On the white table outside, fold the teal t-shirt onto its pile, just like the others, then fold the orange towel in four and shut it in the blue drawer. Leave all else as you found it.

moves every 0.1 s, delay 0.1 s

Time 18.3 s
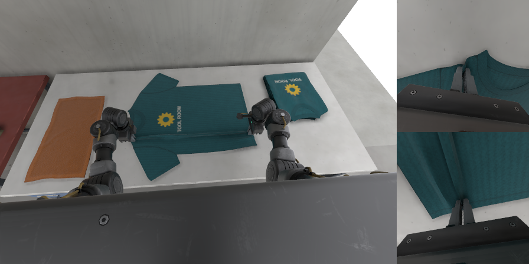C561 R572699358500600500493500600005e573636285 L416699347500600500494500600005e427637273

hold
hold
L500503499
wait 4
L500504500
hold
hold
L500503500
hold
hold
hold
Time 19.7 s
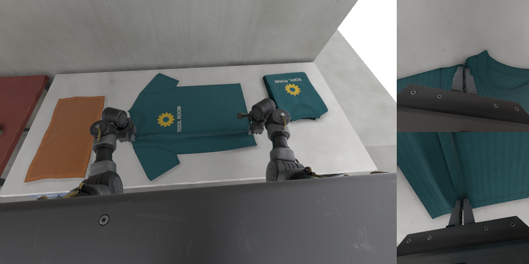C561 R572699358500600500493500600005e573636285 L416699347500600501494499600004e427637273

hold
hold
L500504499
hold
hold
L500503500
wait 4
L500504500
hold
hold
R500504500 L500503500
hold
R500503500
hold
L500504500
hold
hold
L500503499
hold
hold
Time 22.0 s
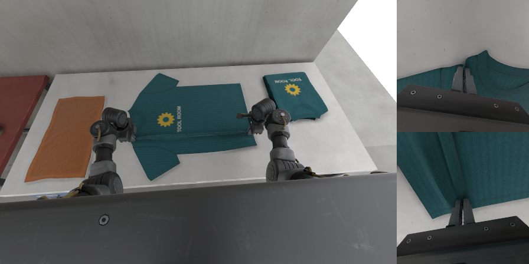C561 R572699358500600500493500600005e573636285 L416699347501600501494499600004e427637273

L501504500
hold
L500503500499500500500
hold
hold
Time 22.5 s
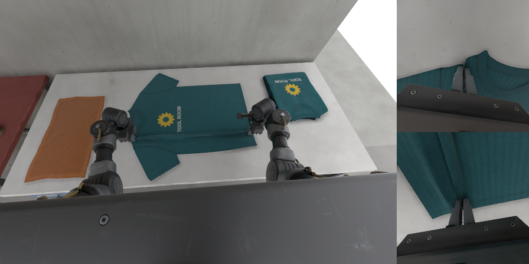C561 R572699358500600500493500600005e573636285 L416699347500600501494499600004e427637273

hold
hold
L500504500
hold
hold
L500503500
hold
hold
L501504499
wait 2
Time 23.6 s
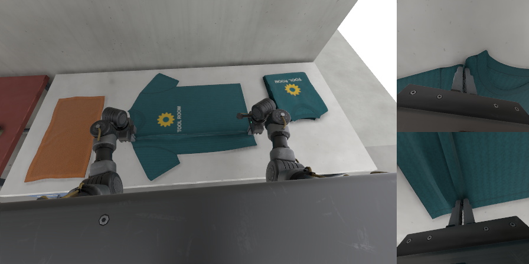C561 R572699358500600500493500600005e573636285 L416699347500600500494500600004e427637273

L500504500
Le493498504
Le489496507
Le488495508
Le487494508
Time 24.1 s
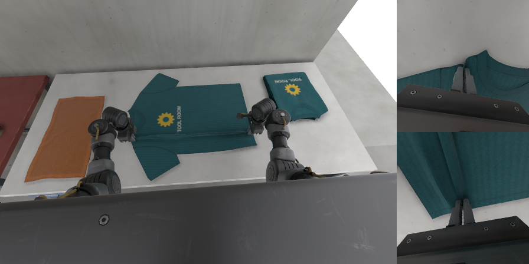C561 R572699358500600500493500600005e573636285 L416699348500600500494500600004e425636275

Le485493509
Le484492509
Le482491510
Le481490510
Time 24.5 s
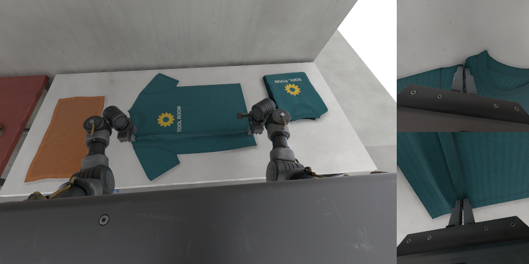C561 R572699358500600500493500600005e573636285 L416699348500600501494499600004e420633278

Le480490510
Le479489510
Le479488510
Le479487509
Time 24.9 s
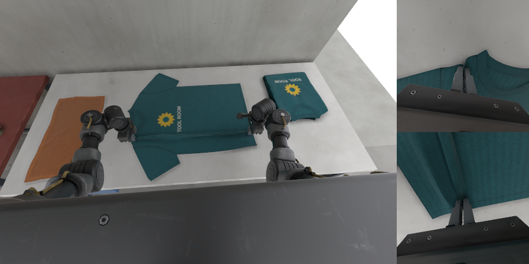C561 R572699358500600500493500600005e573636285 L416699348500600501494499600004e412629282

Le480487509
Le481486509
Le482486509
Le483486509
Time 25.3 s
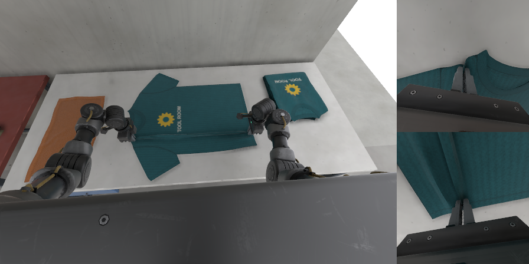C561 R572699358500600500493500600005e573636285 L416699348500600501494500600004e404623286

Le484485509
Le486485510
Le486484510
Le488484510
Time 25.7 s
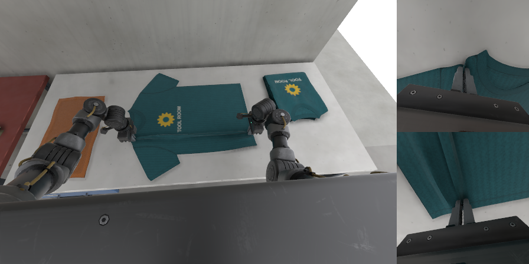C561 R572699358500600500493500600005e573636285 L416699348500600500494500600004e397617290

Le489484511
Le490483511
Le491483512
Le493483512
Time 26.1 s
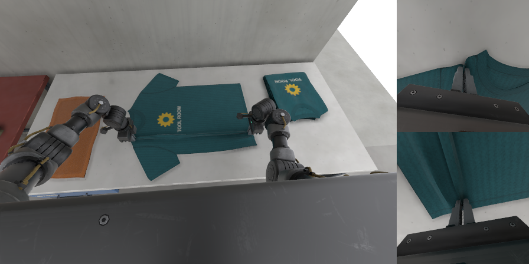C561 R572699358500600500493500600005e573636285 L416699348500600500494500600004e392610295

Re504499502
Re508496506
Re512494509
Re514493511
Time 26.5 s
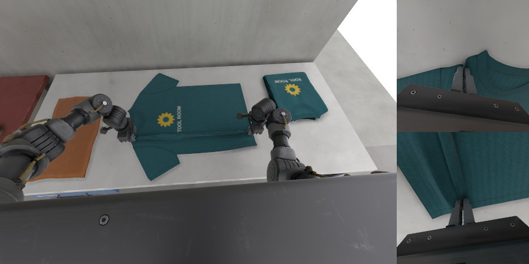C561 R572699358501600500493500600005e574636286 L416699347501600500494500600004e390606298

Re515493512
Re516492512
Re518491513
Re520490513
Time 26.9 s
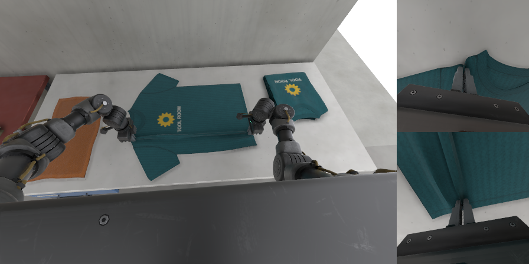C561 R572699358501600501493500600005e580633291 L416699348501600500494500600004e390606298

Re520489512
Re521488512
Re520488512
Re520487511
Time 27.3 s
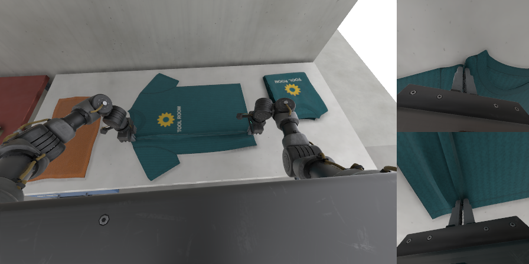C561 R572699358501600501493499600005e587628296 L416699348501600500494500600004e390606298

Re519487511
Re518486511
Re517486511
Re516485511
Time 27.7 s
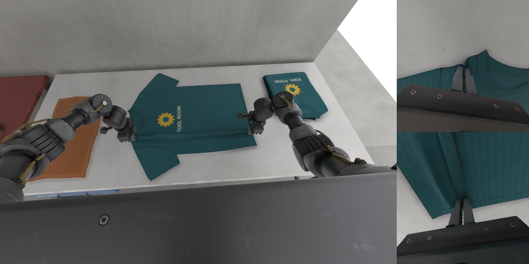C561 R572699358501600500493500600005e595623301 L416699348501600500494500600004e390606298

Re515484511
Re514483511
Re512483511
Re514479515
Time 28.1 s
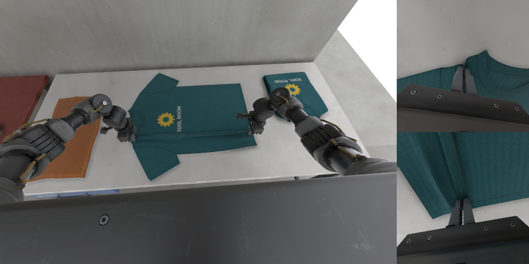C561 R572699358501600500493500600005e600617305 L416699347501600500494500600004e390606297

Re512479515
Re509482512
Re507482512
Re507478516
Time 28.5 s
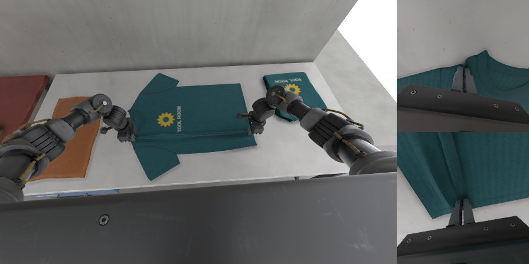C561 R572699358501600500493500600005e604610310 L416699347501600500494500600004e390606298

Re505478515 L500503500
R500501501 L500501501e500496503
R500498503e502490506 L500498503e499493505
R500494505500500501500e502492505 L499494505500500501500
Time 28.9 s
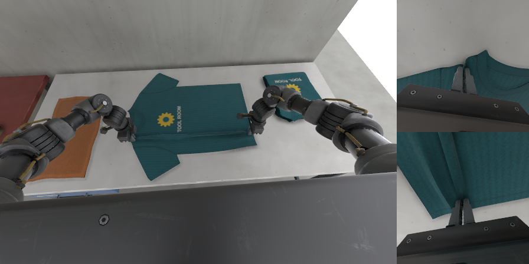C561 R572699358500600500493500600005e606602316 L416699347501600500494500600004e390605298

R500489508501500501500e502492505 L499490507
R500486508 L499486508501500500500
R500484510501500500500 L500484509
R500482511501500500500 L499482510501500500500
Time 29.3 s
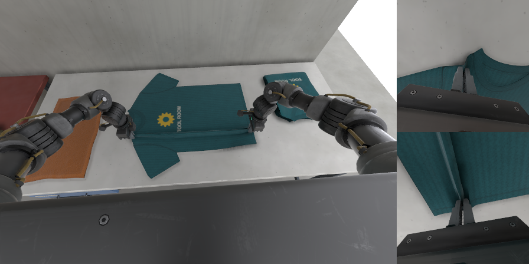C561 R572695360499600501493499600005e607599317 L416695350500600501494499600004e390602299

R499480512501500500500 L499480512501500500500
R499477513502500500500 L499477513502500500500
R500475513 L499475514e497484509
R500473514501500500500 L498473514e496477512
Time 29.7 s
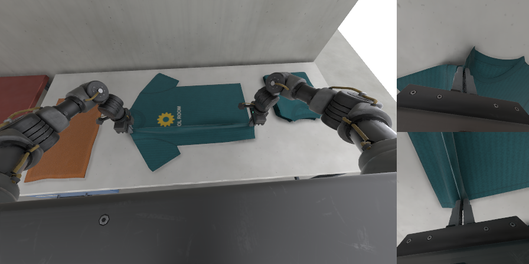C561 R572686365499600503493497600005e608595319 L415687354500600503494497600004e389598302

R499473514501500500500e501481510 L498473514501500501500e496477512
R499474513502500500500e502476511 L499473513502500501500e497482509
R500473513e502476510 L499473513e498484507
R499472512501500500500 L499473512502499500500
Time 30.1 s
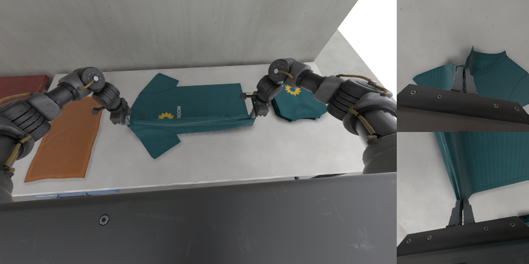C561 R571675371499600505494495600005e608587323 L415675360499600505494495600004e387590306

R499473511501500500500 L499473511
R500472511502500500500 L499472512502500500500
R500473511502500500500 L499472511
R500472511502500500500 L499473510501500500500
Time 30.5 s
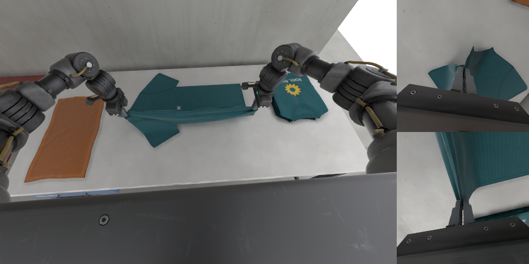C561 R571664376499600507493493600005e609580326 L414664365499600507493493599004e387584309

R500473510 L499473510502500500500e497479507
R500472509501500500500 L499472509e496474507
R500473509502500500500 L498472509502500500500e496473507
R500473508e502482504 L499473508e498474506
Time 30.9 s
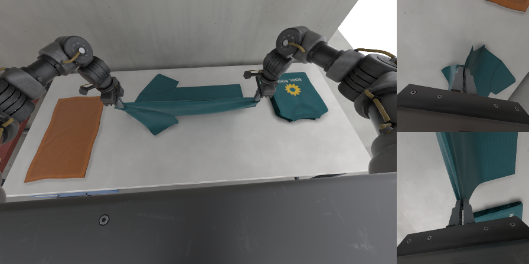C561 R571652380499600509493491599005e609574328 L414653369500600509493491599004e386576312

R500474508501500500500e501478505 L499474507501500501500e499476505
R500475507501500500500e501477505 L499475506501500501500e499477504
R500478505501500500500e502478503 L499478506501500500500e498480502
R500480504501500500500e502479502 L499480505501500500500e498479502
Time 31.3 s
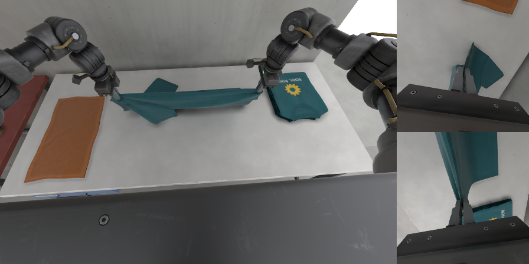C561 R571642383499599512494488599005e609566330 L414642373499599511493489599004e385565314

R500482504501500500500e501480502 L500482504501500500500e498479501
R500486503501500500500e501483502 L500485503e499483500
R500488503e501486501 L500488503501500500500e499487499
R500490502e500489502 L500490502e500489499
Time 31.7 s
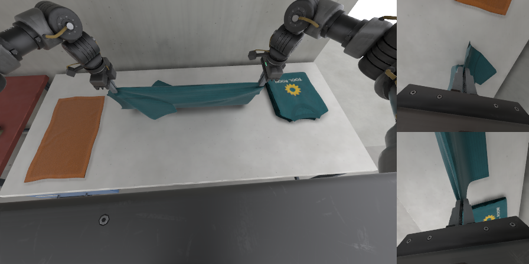C561 R571634385498599513494487599005e610558331 L413634375499599512493488599004e384557315

R500492501501500500500e501491500 L499493501e499490500
L499496500
L500498500
hold
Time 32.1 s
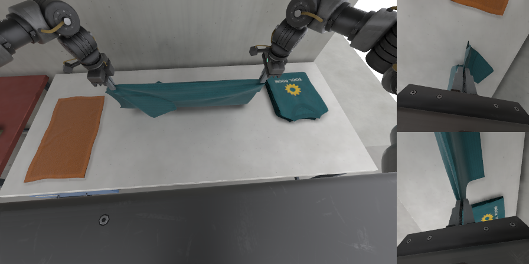C561 R571631386498599514494486599005e610554331 L413631375499599513493487599004e384553315

hold
hold
hold
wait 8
R500501498 L500501497501500500500
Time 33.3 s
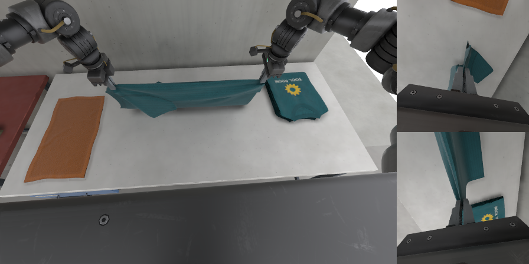C561 R571631386498599514494486599005e610554331 L413631375499599513493487599004e384553315

R500503495501500500500e505498497 L500503495502500500500
R501505492502500500500e509499495 L500506492502500500500
R501506490502500500500 L500507490502500500500
R502509488503500500500 L501509488503500501500
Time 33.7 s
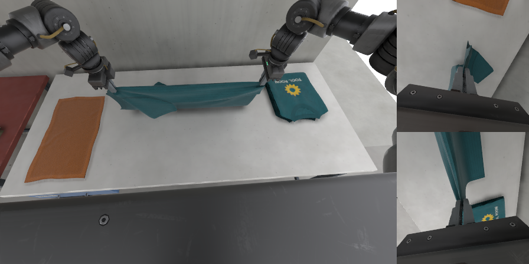C561 R571633384498599515494485599005e612554330 L413633373499599515493485599004e382555314

R501510487503500500500 L501509487504500500500e487504490
R502512485503500500500 L501511485504500500500
R501513483504500500500 L501513482504500500500
R502514481505500500500 L500515480505500500500
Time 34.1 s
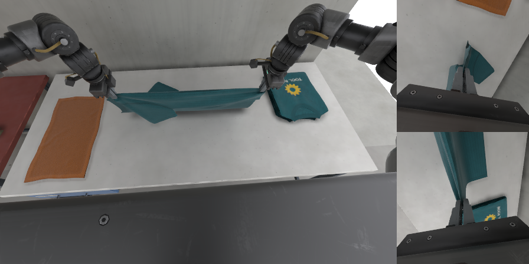C561 R571638378498598520494480598005e617557327 L414637367498598520493480598004e377557310

R501516479505500500500 L501516479505500500500
R502518477505500500500 L501518477505500501500
R502518477506500500500 L502518478506500501500
R502519477506500500500 L501518477506500500500
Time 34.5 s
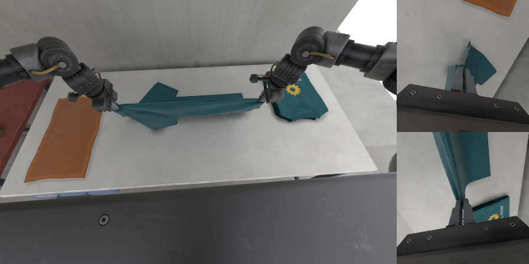C561 R572644371498596526494474596005e623562322 L414644360498597526493474596004e372562304

R501519477505500501500 L501518477506500500500
R501518477505500501500 L501519477506500500500
R502518477506500500500 L501519477506500500500
R502519477506500500500 L501519477506500500500
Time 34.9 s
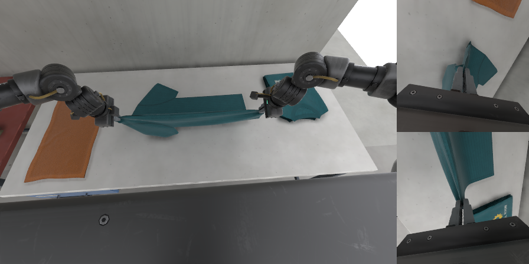C561 R572651361497594534494466594005e629568317 L415651350497594534493466594004e366568297

R502520477506500500500 L501519477506500501500
R502519478505500500500e511514485 L502519478506500501500
R502519478505499501500e511513482 L501519479506500500500
R501519478506499501500e511513481 L501519479506500500500
